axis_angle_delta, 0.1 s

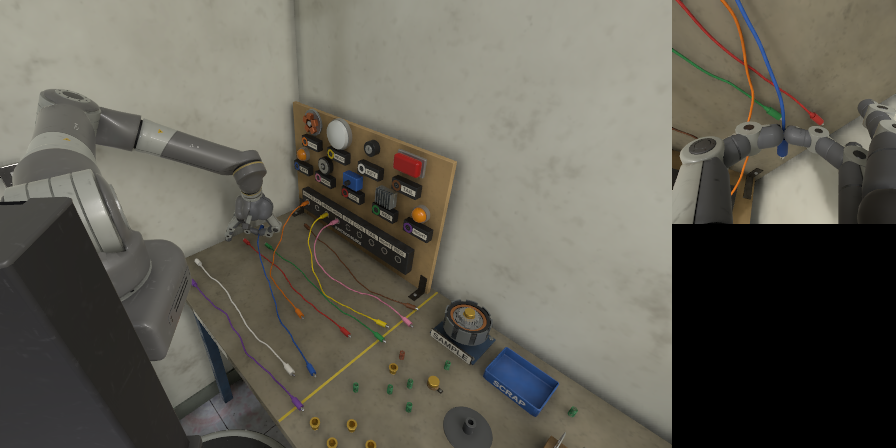R 605 -147 86, 23 2 -97, 20 98 7, 0, tips 0 -13 158, 30 95 176, 0 10 160, -30 95 176. Base. Camera -367 -329 798, 82 -6 -58, -7 -100 0

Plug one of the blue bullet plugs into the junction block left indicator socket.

position: 1.4 -2.3 0.1; rotation: -0.07 0.00 -1.00 9.5; thumb: 0.0 0.7 -0.4; index: 0.0 0.0 0.0; middle: 0.0 -1.0 -0.5; ring: 0.0 0.0 0.0
base: 0.0 0.0 0.0
